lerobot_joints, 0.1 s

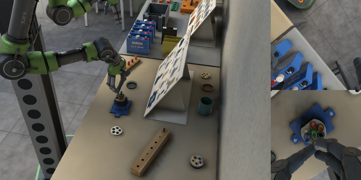R joints -22 -32 122 11 -56 156, 287 -133 951, -3 -10 -99, -74 -66 9, 0, tips 0 -8 146, 12 8 147, -12 4 145. L joints 31 -16 126 -42 -105 -104, 272 420 1042, 0 0 -100, -51 86 0, 126, tips 0 75 145, 12 -74 147, -12 -74 147. Torso joints 813. Base. Camera 302 -1180 1802, 5 77 -64, 100 -7 0
{"right_j1.pos": -21.7, "right_j2.pos": -32.4, "right_j3.pos": 122.3, "right_j4.pos": 10.7, "right_j5.pos": -56.4, "right_j6.pos": 155.6, "right_grip.pos": 0, "right_thumb_x.pos": 0.0, "right_thumb_y.pos": -8.3, "right_thumb_z.pos": 145.8, "right_index_x.pos": 11.5, "right_index_y.pos": 8.4, "right_index_z.pos": 147.3, "right_middle_x.pos": -11.5, "right_middle_y.pos": 4.1, "right_middle_z.pos": 145.0, "left_j1.pos": 31.4, "left_j2.pos": -16.3, "left_j3.pos": 126.2, "left_j4.pos": -41.6, "left_j5.pos": -104.6, "left_j6.pos": -103.9, "left_grip.pos": 100, "left_thumb_x.pos": 0.0, "left_thumb_y.pos": 75.2, "left_thumb_z.pos": 145.4, "left_index_x.pos": 11.5, "left_index_y.pos": -74.1, "left_index_z.pos": 146.5, "left_middle_x.pos": -11.5, "left_middle_y.pos": -74.1, "left_middle_z.pos": 146.5, "t1.pos": 813.0, "forward.pos": 0.0, "left.pos": 0.0, "turn_left.pos": 0.0}

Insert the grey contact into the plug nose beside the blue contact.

{"right_j1.pos": -21.7, "right_j2.pos": -32.2, "right_j3.pos": 120.1, "right_j4.pos": 10.9, "right_j5.pos": -54.4, "right_j6.pos": 155.2, "right_grip.pos": 0, "right_thumb_x.pos": 0.0, "right_thumb_y.pos": -2.8, "right_thumb_z.pos": 143.5, "right_index_x.pos": 11.5, "right_index_y.pos": -0.1, "right_index_z.pos": 143.9, "right_middle_x.pos": -11.5, "right_middle_y.pos": 3.9, "right_middle_z.pos": 144.5, "left_j1.pos": 31.4, "left_j2.pos": -16.2, "left_j3.pos": 126.2, "left_j4.pos": -41.6, "left_j5.pos": -104.6, "left_j6.pos": -103.9, "left_grip.pos": 100, "left_thumb_x.pos": 0.0, "left_thumb_y.pos": 75.2, "left_thumb_z.pos": 145.4, "left_index_x.pos": 11.5, "left_index_y.pos": -74.1, "left_index_z.pos": 146.5, "left_middle_x.pos": -11.5, "left_middle_y.pos": -74.1, "left_middle_z.pos": 146.5, "t1.pos": 813.0, "forward.pos": 0.1, "left.pos": 0.0, "turn_left.pos": 0.0}
